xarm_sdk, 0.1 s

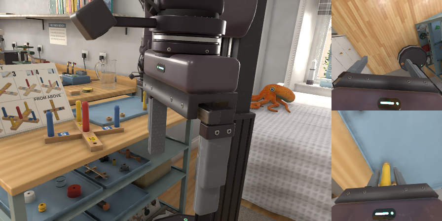R 34 -577 60, 0 1 -100, 24 -97 -1, 39. L 375 519 285, 0 1 -100, 0 -100 -1, 110. Base. Camera 487 731 419, -39 -87 -29, -92 39 6
right.set_servo_cartesian([34.3, -577.4, 59.9, -179.5, -0.2, 13.6])
right.set_gripper_position(304)
left.set_servo_cartesian([374.5, 518.6, 284.9, -179.6, 0.0, -0.1])
left.set_gripper_position(850)
base.move(0.0, 0.0, 0.0)

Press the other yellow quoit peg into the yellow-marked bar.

right.set_servo_cartesian([34.1, -576.3, 49.0, -179.8, -0.2, 13.6])
left.set_servo_cartesian([374.6, 518.9, 284.4, -179.6, 0.0, -0.1])
base.move(-0.1, 0.1, 0.0)
